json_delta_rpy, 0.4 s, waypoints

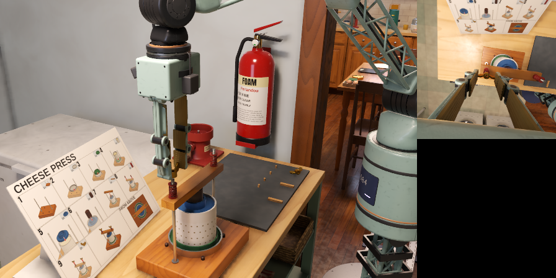R 894 448 1186, 0 0 -100, -62 -79 0, 50. Base. Camera 938 1283 1582, -14 -92 -38, -99 15 1

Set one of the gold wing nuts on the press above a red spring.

{"arm": {"position": {"x": 1.2, "y": -0.1, "z": -7.7}, "rotation": {"roll": -0.3, "pitch": -0.2, "yaw": 0.0}, "grip": 0.23}, "base": {"forward": 0.0, "left": 0.1, "turn_left": 0.0}}
